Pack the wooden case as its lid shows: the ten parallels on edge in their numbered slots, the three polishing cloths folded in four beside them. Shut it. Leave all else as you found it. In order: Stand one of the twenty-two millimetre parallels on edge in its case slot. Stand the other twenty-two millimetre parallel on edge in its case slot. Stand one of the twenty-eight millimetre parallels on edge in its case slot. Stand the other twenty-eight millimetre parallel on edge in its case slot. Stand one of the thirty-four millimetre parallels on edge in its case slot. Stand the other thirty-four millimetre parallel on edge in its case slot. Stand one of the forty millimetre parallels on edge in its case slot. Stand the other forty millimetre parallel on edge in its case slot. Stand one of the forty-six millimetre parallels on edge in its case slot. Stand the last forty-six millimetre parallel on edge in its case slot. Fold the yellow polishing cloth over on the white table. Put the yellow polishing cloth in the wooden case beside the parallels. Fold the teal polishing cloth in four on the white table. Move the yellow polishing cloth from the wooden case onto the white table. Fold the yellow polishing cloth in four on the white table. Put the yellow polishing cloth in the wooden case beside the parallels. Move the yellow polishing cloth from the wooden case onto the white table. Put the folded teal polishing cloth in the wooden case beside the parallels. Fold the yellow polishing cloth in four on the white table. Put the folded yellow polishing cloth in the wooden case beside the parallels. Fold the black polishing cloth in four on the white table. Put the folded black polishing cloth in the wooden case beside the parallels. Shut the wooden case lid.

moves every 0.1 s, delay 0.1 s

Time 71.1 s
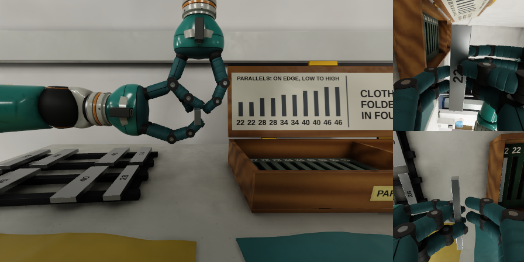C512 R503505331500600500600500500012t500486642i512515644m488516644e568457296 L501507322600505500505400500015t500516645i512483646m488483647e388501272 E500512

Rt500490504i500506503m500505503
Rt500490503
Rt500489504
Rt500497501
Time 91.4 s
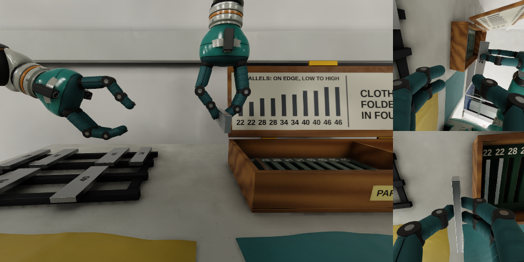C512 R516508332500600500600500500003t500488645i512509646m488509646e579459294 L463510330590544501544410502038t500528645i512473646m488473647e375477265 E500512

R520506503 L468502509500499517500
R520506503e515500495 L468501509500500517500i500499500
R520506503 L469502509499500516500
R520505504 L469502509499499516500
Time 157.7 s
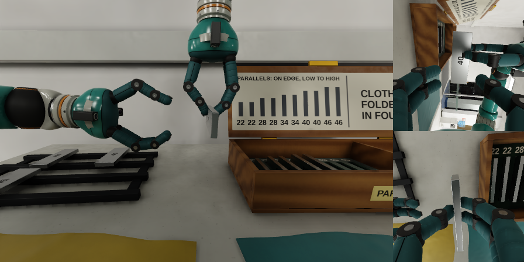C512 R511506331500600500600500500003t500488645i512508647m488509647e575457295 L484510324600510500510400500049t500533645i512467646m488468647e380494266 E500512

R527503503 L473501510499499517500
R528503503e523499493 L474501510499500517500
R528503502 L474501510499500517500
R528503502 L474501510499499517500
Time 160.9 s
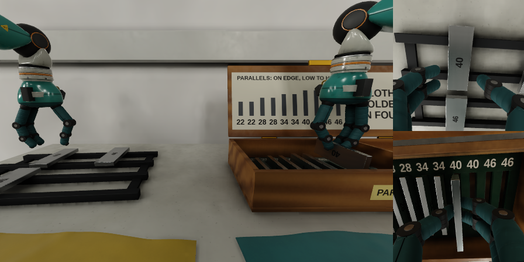C512 R579525336500600500600500500003t500488645i512508647m488509647e617466273 L406528354500600500600500507051t500535645i512467646m488466647e391462281 E500512

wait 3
R500498499
hold
R500498500
hold
hold
L500501500
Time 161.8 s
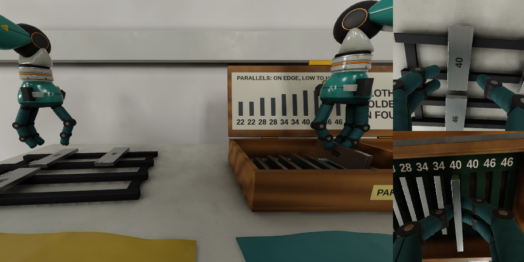C512 R579525336500600500600500500003t500488645i512508647m488509647e617465273 L406528354500600500600500507051t500535645i512467646m488466647e391462281 E500512

R500501500 L500502500e501497500
R499504500499500499500 L500505500
R499507500497500498500e495499504 L500507501
R500508500 L500511501
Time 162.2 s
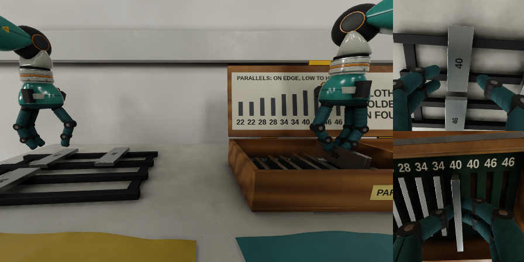C512 R579527336501600499600499500003t500488645i512508647m488509647e617466273 L406530354500600500600500507051t500535645i512467646m488466647e392461281 E500512

R500507501498501499500 L500512501
R500507500 L500513500
R500505500 L500511500
R500504500 L500510500
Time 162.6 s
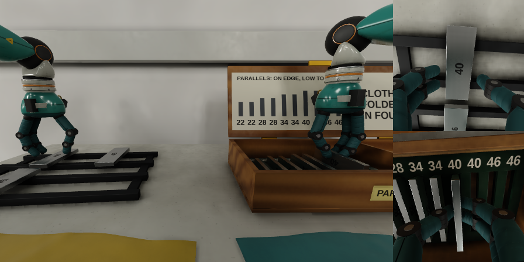C512 R579531336503600496600497499003t500488645i512508647m488509647e615467275 L406535354500600500600500507051t500535645i512467646m488466647e392464282 E500512

R500505500 L500509500
R500505500 L500507500
R500504500 L500506500
R500502500 L500504500
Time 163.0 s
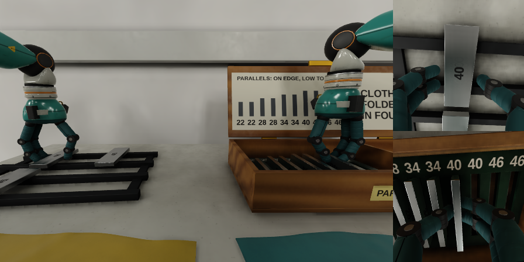C512 R579533337503600496600497499003t500488645i512508647m488509647e615468275 L406539354500600500600500507051t500535645i512467646m488466647e393466282 E500512

hold
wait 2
Rt500516492i500487494m500486493 Lt500492500i500508500m500508500
Rt500499500i500499500m500499500 Lt500489500i500511500m500512500
Rt500499500i500501500m500501500 Lt500489500i500511500m500512500
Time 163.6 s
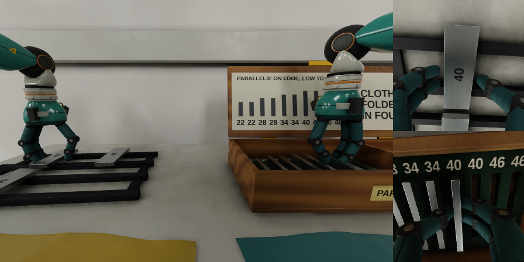C512 R579534336503600496600497499004t500488645i512509647m488509647e615469275 L406539354500600500600500507049t500533645i512468646m488467647e393467282 E500512

Rt500498500i500503500m500503500 Lt500489500i500511500m500512500
Rt500498499i500504499m500504499 Lt500494498i500503499m500504498
Rt500498499 Lt500481493i500513496m500514495
Rt500498500i500502500 Lt500470486i500522492m500523491
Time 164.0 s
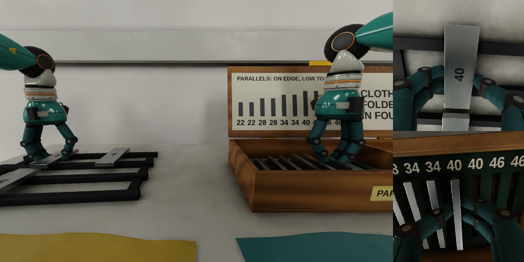C512 R579533337502600496600498499010t500485645i512511647m488511647e615468275 L406539354500600500600500507036t500527646i512474647m488474648e393467282 E500512

Rt500499500i500503500m500503500 Lt500467484i500525490m500526490
Rt500501500i500503500 Lt500467484i500527490m500527490
Rt500500501
hold
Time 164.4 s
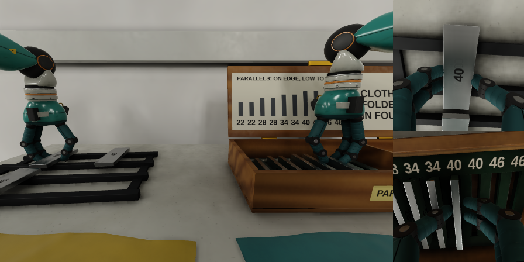C512 R579534337502600496600497499015t500483645i512515646m488515646e615468275 L406540354500600500600500507033t500525645i512475646m488474646e393467282 E500512

hold
hold
hold
R500501499
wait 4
R500498500 L500497500
R500495500 L500493500
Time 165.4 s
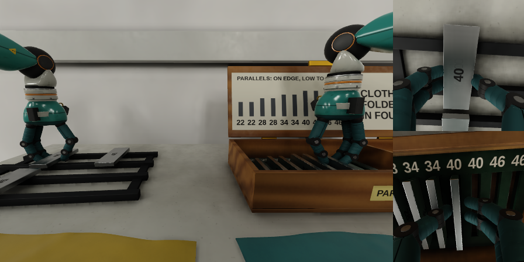C512 R579534336502600496600497499016t500483646i512516646m488515646e615469275 L406540354500600500600500507033t500525645i512475646m488474646e393467282 E500512

R500491500t500499500m500501500 L500488500
R499485499 L502484499
R498479498501500501500t500497500i500503500m500504500 L506481498501500498500
R497474496502499501500 L514479495501501494500
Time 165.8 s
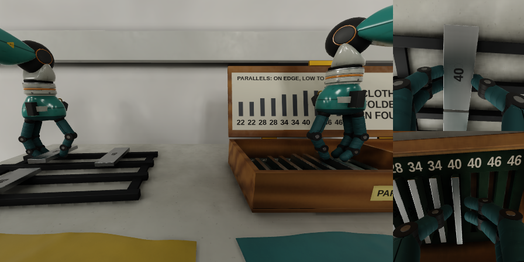C512 R579530336502600496600498499016t500482646i512516646m488516646e615467275 L406536354500600500600500507033t500525645i512475646m488474646e392465282 E500512

R494470495502499501500t500496499i500504500m500504500 L522480492501501491500
R488470495502500501500t500497499i500503500 L529481490501501488500
R483473495501500501500t500498500 L535480489501501486500
R475479496 L536480489501500485500
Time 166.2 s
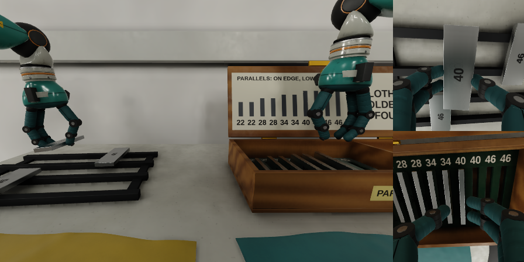C512 R576517335501600499600499500024t500479645i512519646m488520646e616462273 L416527351513599501599487506033t500525645i512474646m488474646e389462279 E500512

R469485497e487491510 L535482488501501485500
R465489497500500500500 L533484488501501485500
R463490497 L531486489501501484500
R462491497 L529490489500501483500
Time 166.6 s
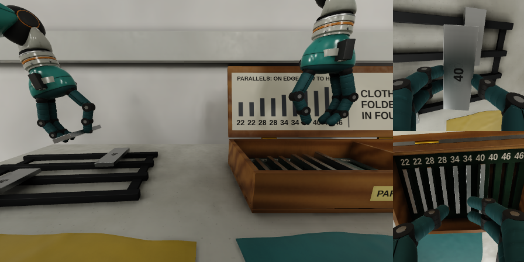C512 R563510334500600500600500500025t500478646i512520646m488520646e611459277 L432520345535594502594465504033t500525645i512474646m488474646e385461275 E500512

R462491498 L526493489500501483500
R462490498 L525494489501501483500
R463490497 L525496489501501483500e492507492
R462490497 L526496489501500482500
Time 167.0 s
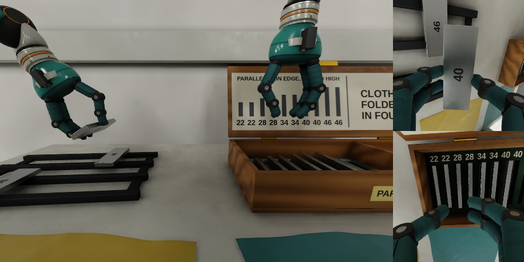C512 R546506333500600500600500500025t500478646i512520646m488520646e601458284 L444516340557582502582443503033t500525645i512474646m488474646e381464271 E500512

R463491498 L525496489501500483500
R463491498 L525496489501501483500
R462491497 L525496489501501482500
R463492497e470492509 L525496489500501482500
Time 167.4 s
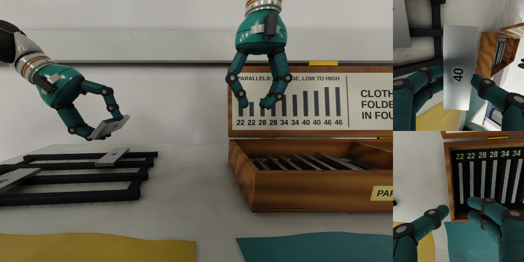C512 R529501332500600500600500500025t500478646i512520646m488520646e589456290 L456514335576565502565424502033t500525645i512474646m488474646e378469268 E500512

R465492498 L525496489501501483500
R468494499 L526497489501501483500
R470497499 L527497489501501483500
R475500499 L526497489501501483500
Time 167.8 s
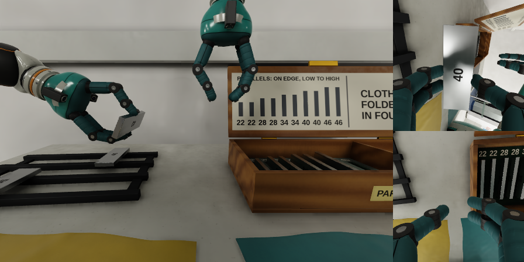C512 R514498332500600500600500500025t500478646i512520646m488520646e576453294 L468512330591542501542409501033t500524645i512474646m488474646e377478267 E500512

R480501499 L526497489501501483500t500469486i500528489m500528490
R486501500 L527497489500501483500e506528499
R491501500 L527497490500500483500e508528500
R495501500 L527498491501500487500
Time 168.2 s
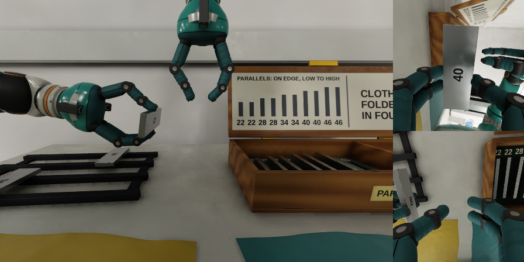C512 R504498332500600500600500500025t500478646i512520646m488520646e568453295 L480510325598518500518402500033t500524645i512474646m488474647e379490266 E500512

L527499493501501491500
L527498497500501494500
L527499498
L524499499
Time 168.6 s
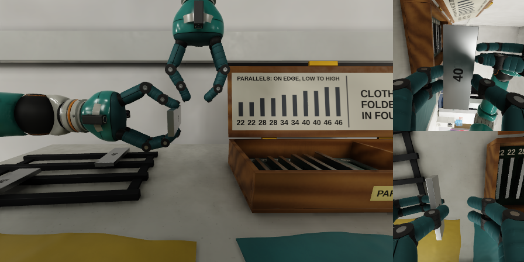C512 R503499332500600500600500500025t500478646i512520646m488520646e567453295 L491509323600502499502400500033t500524645i512474646m488474647e384499268 E500512

L519499500
L512500500
L506500500
hold
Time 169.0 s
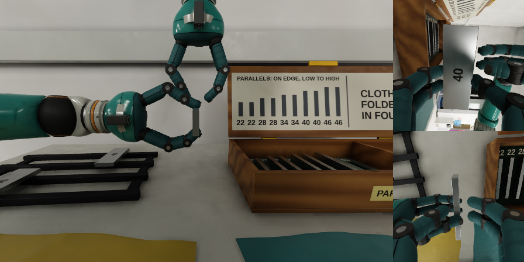C512 R503499332500600500600500500025t500478646i512520646m488520646e567453295 L500509322600502499502400500033t500524645i512474646m488474647e388501271 E500512

hold
hold
R500501500
R501503499
R501507499
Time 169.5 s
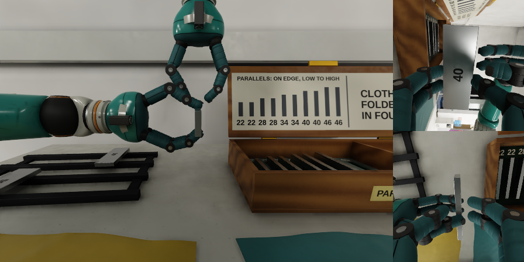C512 R503499332500600500600500500025t500478646i512520646m488520646e567453295 L500509322600502499502400500033t500524645i512474646m488474647e388501272 E500512

R501511499
R501512499t500505498i500497499m500497499
R500511499t500502500i500499500m500499500
R500507500t500507498i500495499m500495499
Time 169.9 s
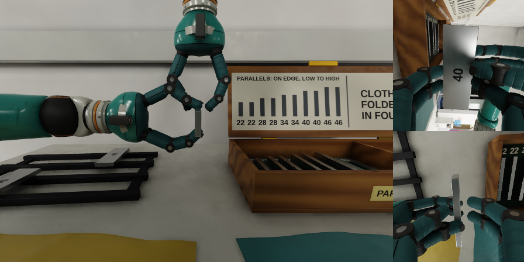C512 R504504331500600500600500500023t500480645i512519646m488520646e568455296 L500509322600502499502400500033t500524645i512474646m488474647e388501272 E500512

R500504500t500512496i500491497m500490497
Rt500502500i500498500m500498500
Rt500495502i500503501m500503501
Rt500492503m500506502
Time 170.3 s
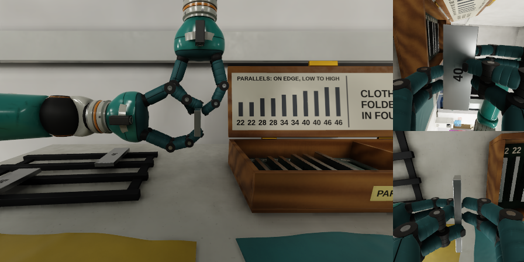C512 R503505331500600500600500500011t500486644i512514645m488514645e568457296 L500509322600502499502400500033t500524645i512474646m488474647e388501272 E500512

hold
Rt500503501i500497501m500497501
Rt500506500
Ri500496500m500495500
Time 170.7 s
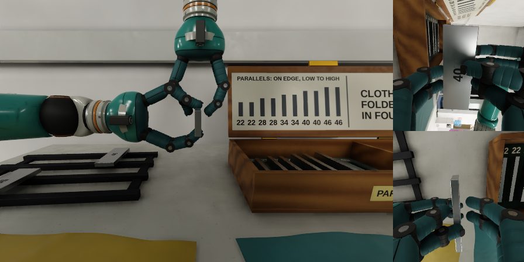C512 R504505331500600500600500500019t500481646i512517647m488517647e568457296 L500509322600502499502400500033t500524645i512474646m488474647e388501272 E500512

Rt500507500i500495500m500494500
Rt500501500i500495500m500494500
Rt500501499i500495500m500495500
Ri500495500m500494500
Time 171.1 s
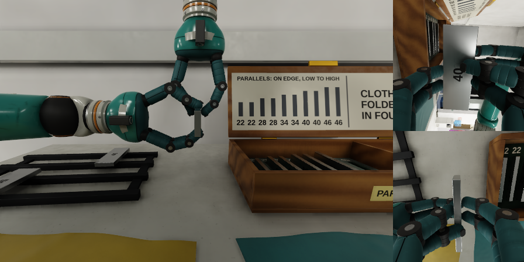C512 R503505331500600500600500500009t500486646i512512647m488511647e568457296 L500509322600502499502400500033t500524645i512474646m488474647e388501272 E500512

Ri500494500m500499500
Ri500497500
Rt500514494i500492496m500490495
Rt500526487i500484491m500481490
Rt500533480i500476486m500475486
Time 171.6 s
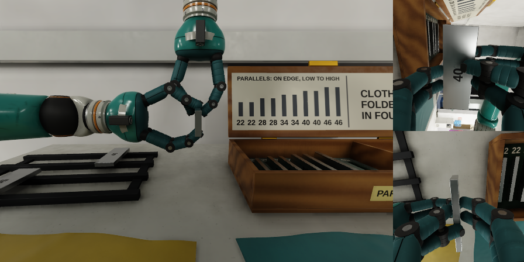C512 R504505331500600500600500500007t500485646i512508647m488509647e568457296 L500509322600502499502400500033t500524645i512474646m488474647e388501272 E500512

hold
Li500529488
hold
Rt500530482
hold
Lt500476491i500522492m500522493
Lt500492498i500508498m500508498
Lt500501500i500499500m500499500
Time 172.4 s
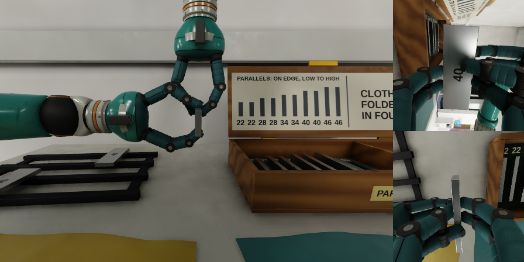C512 R504505331500600500600500500004t500487645i512508646m488508646e568457296 L500509322600502499502400500034t500525645i512474646m488474647e388501272 E500512

Lt500502500i500498500m500498500
Lt500503500i500497500m500497500
Lt500504500i500497500m500497500
Lt500505500i500496500m500496500
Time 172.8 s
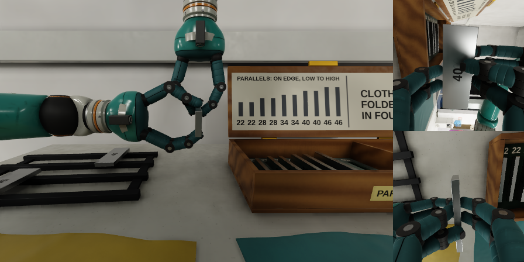C512 R504505331500600500600500500004t500488645i512508646m488508646e568457296 L500509322600502499502400500040t500528645i512471647m488470647e388501272 E500512

Lt500505500i500496500m500496500
Li500498500m500498500
hold
hold
Lm500501500
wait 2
